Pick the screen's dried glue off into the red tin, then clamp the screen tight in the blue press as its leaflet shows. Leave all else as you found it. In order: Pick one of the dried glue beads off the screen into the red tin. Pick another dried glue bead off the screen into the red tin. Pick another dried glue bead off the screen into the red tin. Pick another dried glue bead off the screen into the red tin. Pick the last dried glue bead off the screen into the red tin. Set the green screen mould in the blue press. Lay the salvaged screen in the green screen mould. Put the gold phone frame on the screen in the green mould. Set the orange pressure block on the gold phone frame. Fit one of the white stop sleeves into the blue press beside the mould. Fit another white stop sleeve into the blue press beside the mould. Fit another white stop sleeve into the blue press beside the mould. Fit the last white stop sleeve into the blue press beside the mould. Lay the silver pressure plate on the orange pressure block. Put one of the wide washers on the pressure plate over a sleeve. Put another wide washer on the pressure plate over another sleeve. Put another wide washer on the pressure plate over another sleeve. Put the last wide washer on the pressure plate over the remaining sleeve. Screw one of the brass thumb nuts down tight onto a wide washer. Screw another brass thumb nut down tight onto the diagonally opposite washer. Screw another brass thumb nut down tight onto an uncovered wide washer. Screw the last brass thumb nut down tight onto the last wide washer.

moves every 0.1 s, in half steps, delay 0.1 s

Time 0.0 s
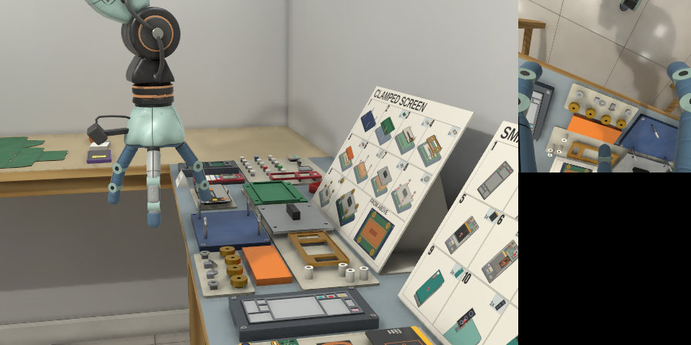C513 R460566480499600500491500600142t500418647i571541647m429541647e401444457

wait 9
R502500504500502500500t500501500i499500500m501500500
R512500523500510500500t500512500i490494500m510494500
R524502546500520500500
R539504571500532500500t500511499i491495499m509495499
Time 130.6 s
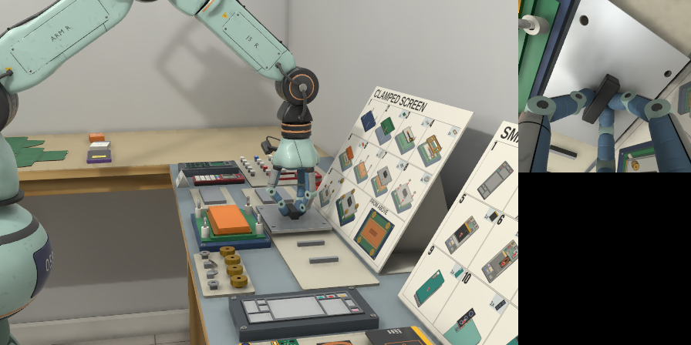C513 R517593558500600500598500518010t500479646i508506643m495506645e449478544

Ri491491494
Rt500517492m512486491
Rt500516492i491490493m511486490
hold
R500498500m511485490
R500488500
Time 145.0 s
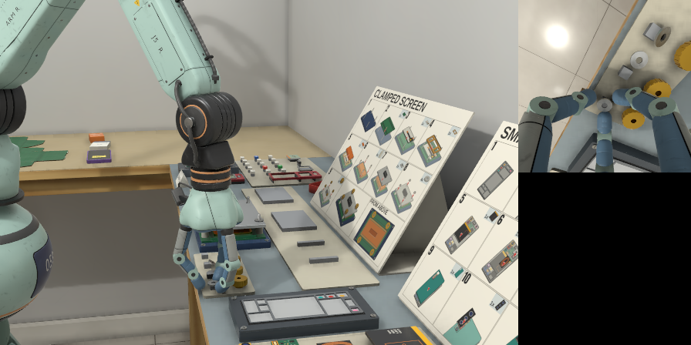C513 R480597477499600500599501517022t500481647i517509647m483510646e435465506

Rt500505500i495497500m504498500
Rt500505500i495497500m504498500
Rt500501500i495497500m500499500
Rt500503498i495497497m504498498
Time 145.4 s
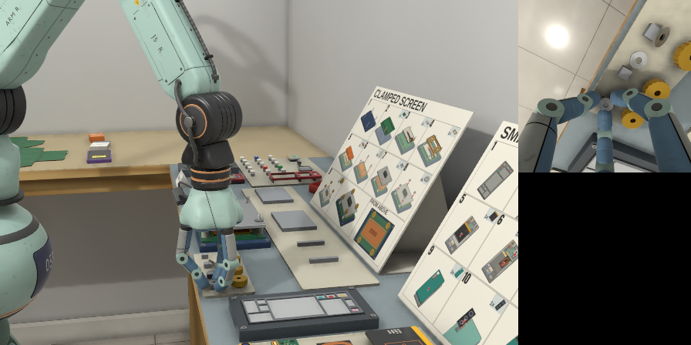C513 R480597477499600500599500517014t500486647i514508648m486508647e435465506

Rt500505497i492495495m508495496
Ri493496495m508496496
hold
Ri494498497m507496496
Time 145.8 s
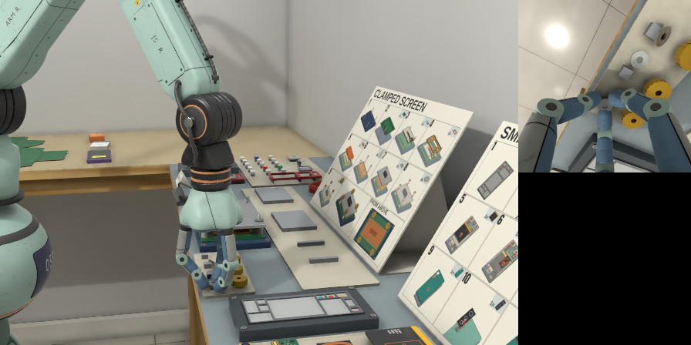C513 R480597477499600500599501517013t500486646i513506646m487508647e435465506

hold
hold
R500484502
R501468512
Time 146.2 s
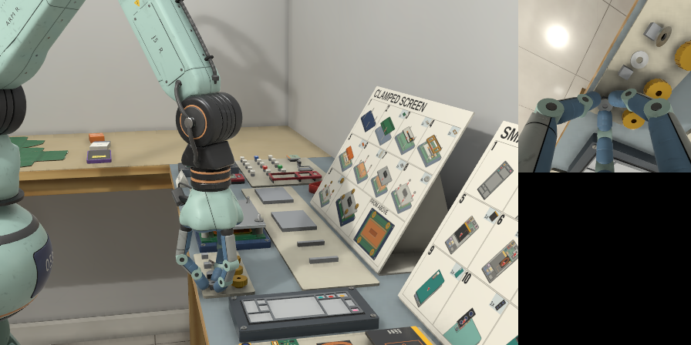C513 R480597477499600500599501517013t500486646i513506646m487508646e436466506

R506468549
R511476585
R516478606
R515478610i494499498m506495497
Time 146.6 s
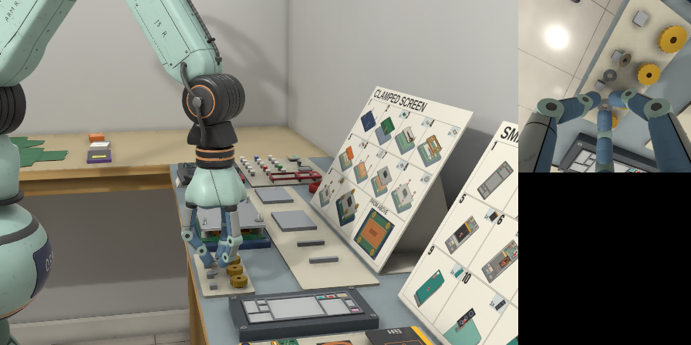C513 R482590489499600500599501517013t500486646i513506646m487508646e432461512

R513480609
R515482610
R515482610
R515480610
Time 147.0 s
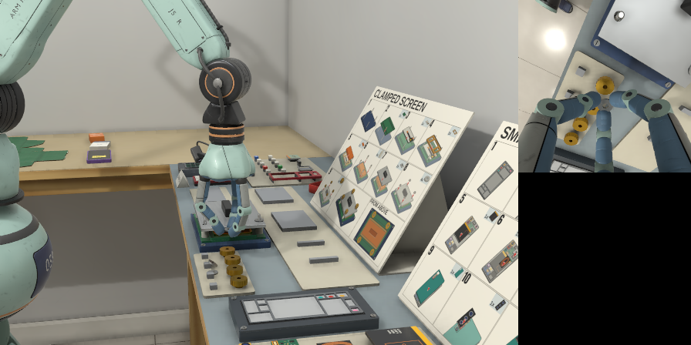C513 R485586513499600499599501517013t500486646i512508646m486507646e430458523

R514480607
R515480610i494497497m508497496
R515480610
R515480610
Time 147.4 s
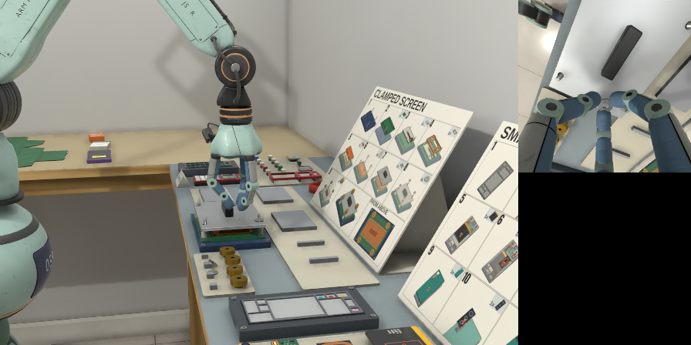C513 R488582537499600499599501517013t500486646i512508646m486507646e428456533

R515480610
R514486605
R510512581
R508538553
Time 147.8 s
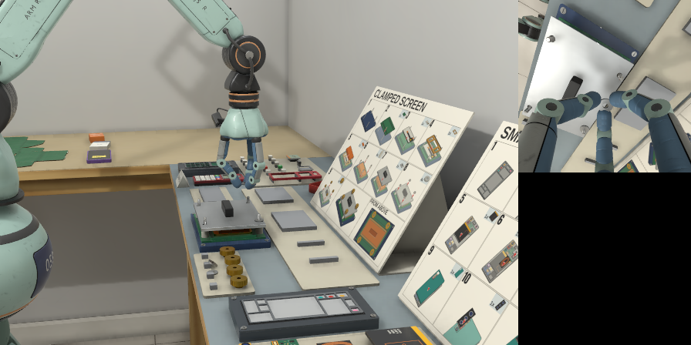C513 R491578560499600499599501517013t500486646i512508646m487507646e429458542

R504540524
R502526506
hold
R500504498i494496497m507497497
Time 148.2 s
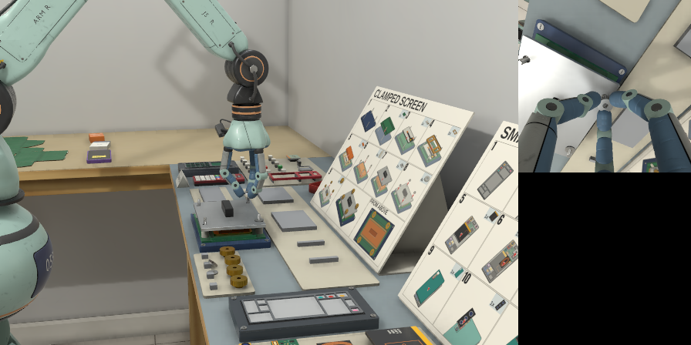C513 R492585565499600500599501517013t500486646i512508646m487507646e433462546

hold
hold
hold
R500502500500500498500
